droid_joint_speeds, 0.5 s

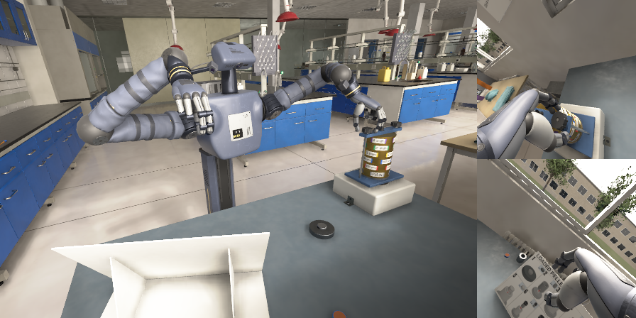R joints 128 79 -79 128 -99 97 -125, 420 -344 427, 26 -6 -96, 94 -20 26, 46, tips 15 16 125, 24 78 126, 6 78 125, -10 40 66, -22 39 60. L joints 138 55 -121 115 79 -82 82, 524 290 320, 3 2 -100, -89 -45 -3, 45, tips 17 -17 125, 23 -77 126, 6 -78 125, -10 -41 63, -22 -39 56. Torso joints 623. Base. Camera 936 -609 574, -75 54 -38, 60 80 -5

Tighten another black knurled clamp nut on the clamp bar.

[0.00, 0.00, 0.00, 0.00, 0.00, 0.00, 0.00, 0.52, 0.000, 0.000, 0.000, 0.000, 0.000, 0.000, 0.000, 0.000, 0.000, 0.000, 0.000, 0.000, 0.000, 0.000, 0.000, 0.14, -0.06, 0.05, -0.22, 0.16, -0.15, -0.12, 0.54, -0.002, -0.001, 0.000, 0.000, 0.000, 0.000, 0.000, 0.000, 0.000, 0.000, 0.000, 0.005, 0.001, 0.001, 0.006, 0.002, 0.000, 0.000, 0.000]
